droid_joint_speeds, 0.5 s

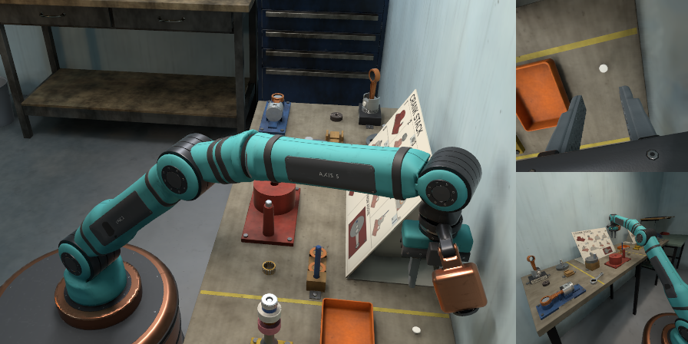R joints 38 39 39 0 101 66, 802 -583 137, 0 0 -100, 97 -25 0, 38. Camera 423 -1263 853, 9 83 -55, 99 -11 -1

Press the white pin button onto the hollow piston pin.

[0.00, -0.04, 0.27, 0.00, -0.23, 0.00, 0.65]
